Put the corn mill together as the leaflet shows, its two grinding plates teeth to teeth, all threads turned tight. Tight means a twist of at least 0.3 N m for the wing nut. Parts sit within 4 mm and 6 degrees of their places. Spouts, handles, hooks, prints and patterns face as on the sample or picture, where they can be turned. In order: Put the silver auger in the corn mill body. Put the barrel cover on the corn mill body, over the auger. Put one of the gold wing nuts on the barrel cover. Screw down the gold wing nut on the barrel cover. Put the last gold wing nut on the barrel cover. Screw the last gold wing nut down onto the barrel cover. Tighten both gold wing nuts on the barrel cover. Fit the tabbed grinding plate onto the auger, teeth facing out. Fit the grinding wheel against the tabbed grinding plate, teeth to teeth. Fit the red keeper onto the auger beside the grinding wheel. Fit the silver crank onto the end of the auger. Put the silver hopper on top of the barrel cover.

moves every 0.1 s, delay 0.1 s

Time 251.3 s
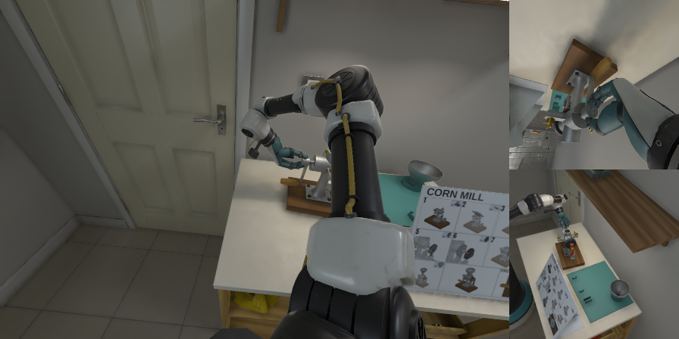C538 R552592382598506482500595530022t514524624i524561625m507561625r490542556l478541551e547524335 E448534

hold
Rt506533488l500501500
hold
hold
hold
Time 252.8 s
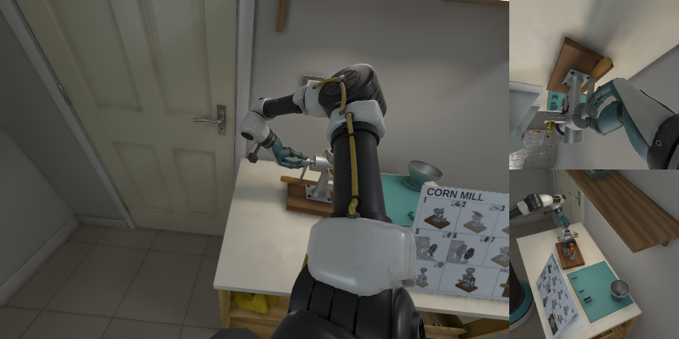C538 R552592382598506482501592539022t515524624i524561625m507561625r490543556l478542551e548523335 E448534

Rt502513497i499494498m499495498
Rt500499500i500501500m500501500
Rt500497500i499503500m500503500
Rt500496500i499505500m501505500
R500498498t500489500i500516500m500516500r500500503l500498503
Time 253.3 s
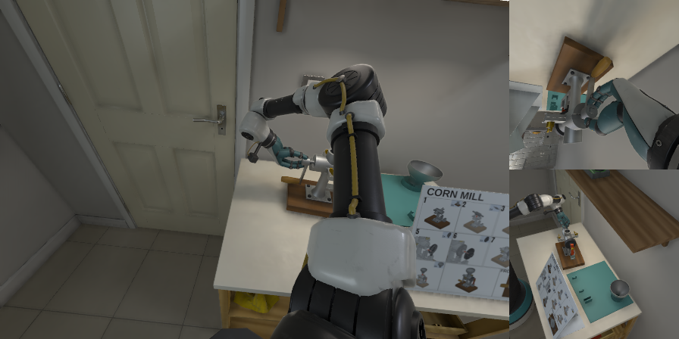C538 R552592382598506482501592539027t515521624i524564625m507563625r490543556l478542551e548523335 E448534

Rt500487500i500517500m500517500r500499504l500499503
Rt500493500i500512500r500498507l501498506
Rt500499500l501499503
Rt500503500r500500503
Rr500500502l500500502
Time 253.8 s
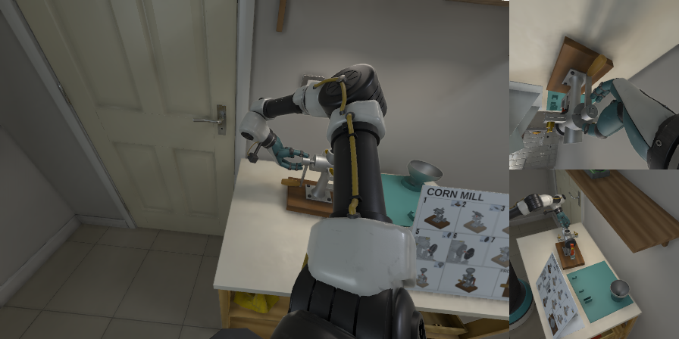C538 R552592382598506482501592539054t515512624i524580626m507581625r490541563l478540556e548523335 E448534

R498498499r500500502
R495498499
R491498500r500500502l500500502
R486498501r500499501
R484498501
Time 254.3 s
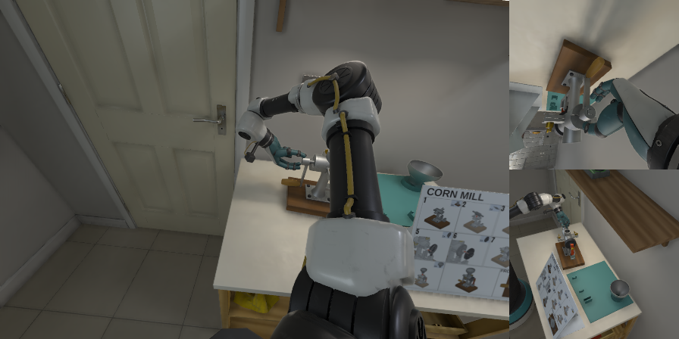C538 R548592383598506482501592539052t515513624i524580626m507581625r490541566l478540559e543522335 E448534

R484497501l501499500
R487497501
R492498500
R497498499
hold
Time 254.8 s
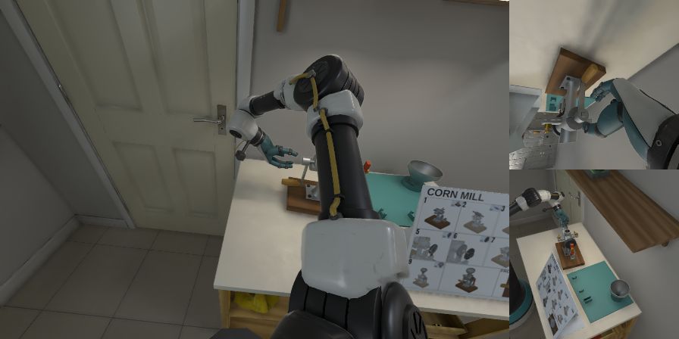C538 R543592384598506482501592539052t515513624i524580626m507581625r490540566l479539559e536521336 E448534

hold
R502498498499500499500t500503500i500498500m500497500
R504499497497500499500t501507500i500497500
R508500496495499499500t500502500i500498500
R511499496494499499500t501509499i500495499m499496499r500501499
R513499496495499499500t500498500i500499500m499500500r500501500
